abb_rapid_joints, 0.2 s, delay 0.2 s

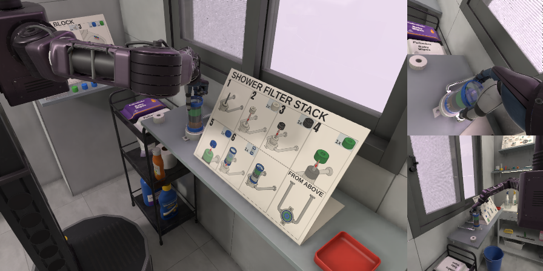R joints 101 70 -116 122 67 -41 30, 454 -206 137, -1 0 -100, 85 52 -1, 66, tips 13 0 105, 20 79 106, 6 79 106, -8 35 54, -18 33 47. Torso joints 726. Base. Camera -27 -880 587, 50 64 -58, 79 -61 -1
MoveAbsJ [100.7,69.8,-116.1,121.5,66.7,-41.3,30.3], vmax, fine, tool0;
g_MoveTo 66.0;
Set_thumb [13.1,0.2,104.6];
Set_index [20.0,78.6,105.6];
Set_middle [5.5,78.8,105.5];
Set_ring [-8.3,34.9,53.6];
Set_little [-18.0,32.9,47.4];
Set_torso [726.1];
Set_base [0.0,0.0,0.0];

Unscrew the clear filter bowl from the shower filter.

MoveAbsJ [94.8,60.9,-110.8,129.7,43.0,-74.6,93.1], vmax, fine, tool0;
g_MoveTo 66.2;
Set_thumb [13.1,-0.2,104.6];
Set_index [20.0,79.2,105.6];
Set_middle [5.5,79.0,105.5];
Set_ring [-8.3,33.7,55.5];
Set_little [-18.1,32.9,48.7];
Set_torso [729.3];
